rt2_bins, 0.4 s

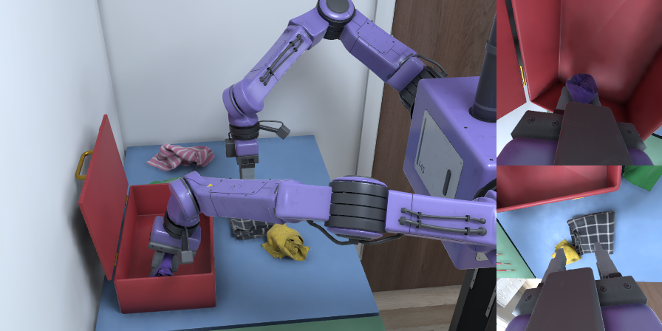R 500 -160 131, -1 17 -99, 3 -98 -17, 56. L 695 43 70, 36 -1 -93, -93 2 -36, 23. Base. Camera 560 856 890, -5 -82 -57, -100 7 -2

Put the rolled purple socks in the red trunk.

0 128 128 128 128 128 128 104 128 127 119 128 128 128 196 128 128 128
